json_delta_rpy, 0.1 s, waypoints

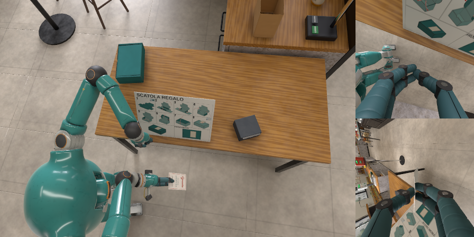R 489 -18 221, 74 -9 -67, -67 6 -74, 0, tips 0 -6 145, 12 7 145, -12 5 147. L 384 195 180, 0 0 -100, 100 0 0, 0, tips 0 4 145, 12 -4 146, -12 -4 146. Base. Camera 604 -132 1364, -3 34 -94, 98 -16 -8

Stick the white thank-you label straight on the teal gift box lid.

{"right": {"position": {"x": -2.8, "y": 3.4, "z": 1.0}, "rotation": {"roll": -0.3, "pitch": -0.3, "yaw": 0.4}, "thumb": {"thumb_x": 0.0, "thumb_y": 15.9, "thumb_z": -8.7}, "index": {"index_x": 0.0, "index_y": -9.4, "index_z": -4.4}, "middle": {"middle_x": 0.0, "middle_y": -12.6, "middle_z": -5.8}}, "left": {"position": {"x": -2.2, "y": 3.0, "z": 1.9}, "rotation": {"roll": -0.5, "pitch": -0.2, "yaw": -0.7}, "thumb": {"thumb_x": 0.0, "thumb_y": -2.4, "thumb_z": -1.0}, "index": {"index_x": 0.0, "index_y": 1.2, "index_z": 0.4}, "middle": {"middle_x": 0.0, "middle_y": 1.9, "middle_z": -0.4}}, "base": {"forward": -52.8, "left": 39.1, "turn_left": -0.9}}
